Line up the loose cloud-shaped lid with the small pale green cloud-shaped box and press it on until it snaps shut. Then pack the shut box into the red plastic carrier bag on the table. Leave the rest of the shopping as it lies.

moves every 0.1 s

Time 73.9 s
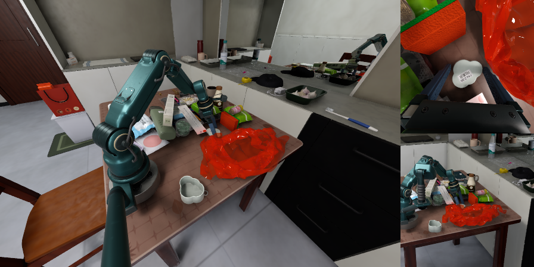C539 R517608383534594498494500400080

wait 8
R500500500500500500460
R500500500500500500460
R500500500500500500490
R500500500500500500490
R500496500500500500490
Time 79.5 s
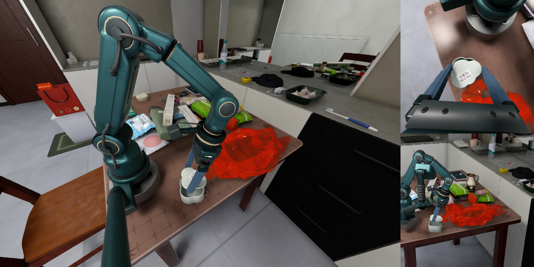C539 R487592307466594494485500599073

R495515494
R498513497
R500511499
R500510500
R500509500
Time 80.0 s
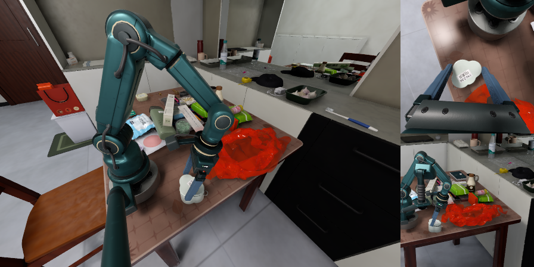C539 R486598306466594494485501599073

R500508500
R500509500
R500509500500500500500
R500507500
hold
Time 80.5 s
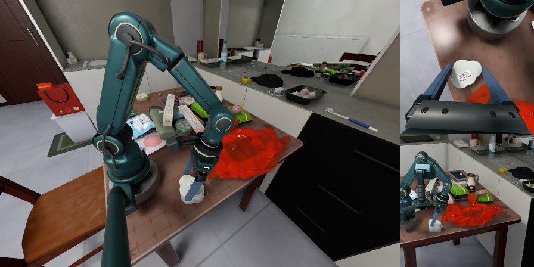C539 R486599306465594494485501599073

hold
R500491500
R500475500500499499500
R501457500502494495500
R503448501504487490500
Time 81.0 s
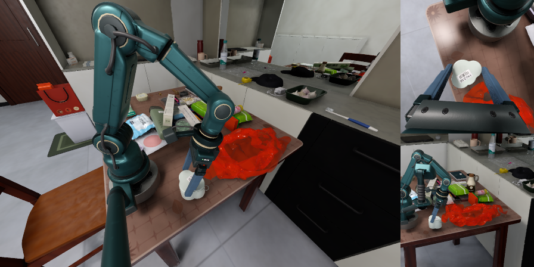C539 R486592306467594494483501599073

R506449502506477484500
R510455504507469480500
R515462507506463478500
R521467512504461477500
R528474517502460476500
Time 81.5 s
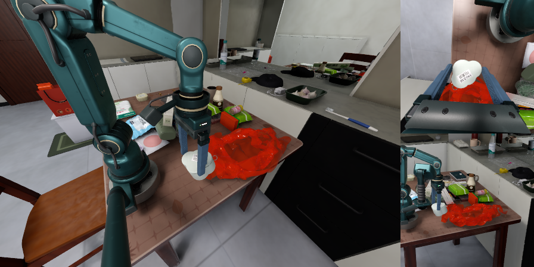C539 R491574308497600495444503583073

R532480521500459477500
R536488525499458481500
R537493527497456486500
R539496529495455490500
R538498530493454493500
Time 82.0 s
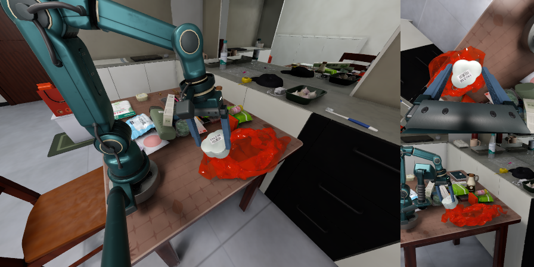C539 R507569319525597501407524530073

R538499530491454494500
R538499530490454495500
R538499529489455495500
R538499529488455496500
R537500528486456498500
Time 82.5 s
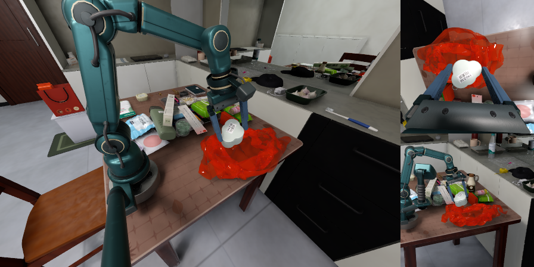C539 R521568330529596503409529470073

R536502527483456500500
R535506526481457500500
R533512523479458499500
R530524520479461498500
R525536516479465498500
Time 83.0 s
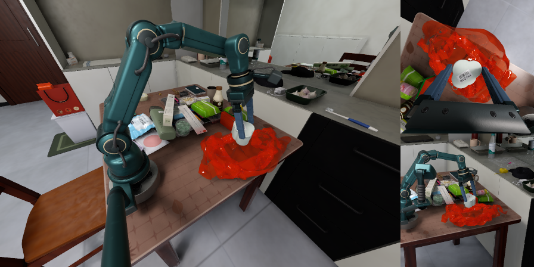C539 R537573341530595493449510414073

R517548511485476498500
R509555506491487499500
R503552502
R500543501
R499532500
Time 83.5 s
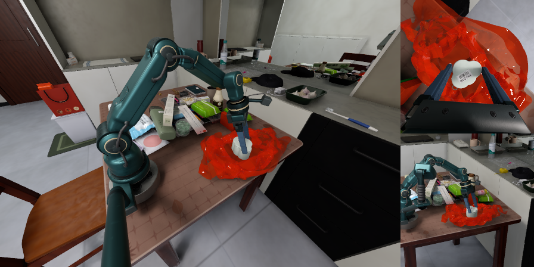C539 R540593343533594488464500407073

R499523500
R500513500
R500506500
hold
hold
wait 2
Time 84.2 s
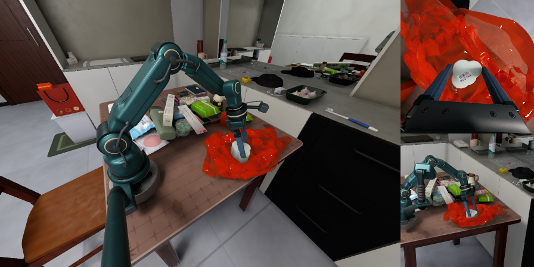C539 R540598343533594487464500407073

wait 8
R500501500501500500510
hold
hold
hold
R500497500
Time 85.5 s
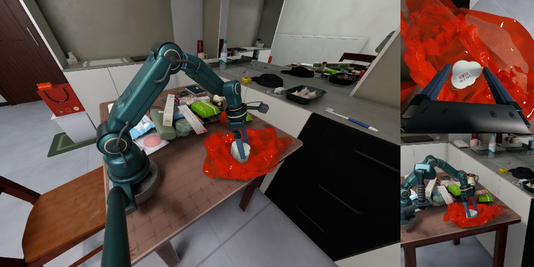C539 R540598343533594488464501407080

R498486501
R497473502
R494458503503499500500
R493448505506498500500
R491444505509498500500
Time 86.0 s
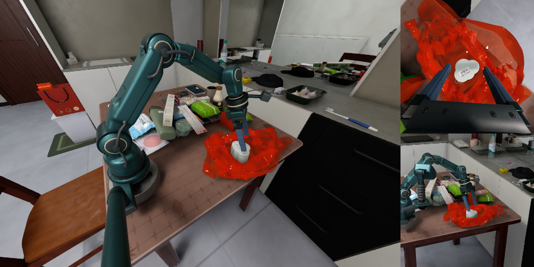C539 R538586344533594491464504407080

R491445506511498499500
R492451506510498499500
R493461505508499500500
R496475503505499500500
hold
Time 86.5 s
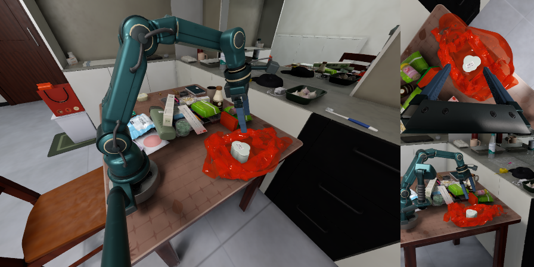C539 R535568346534594503466515407080

hold
hold
hold
hold
hold
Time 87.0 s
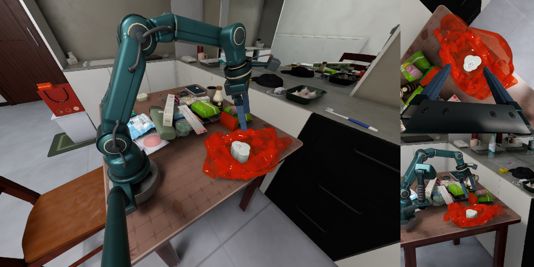C539 R535566346534594505467517407080

hold
hold
hold
hold
hold
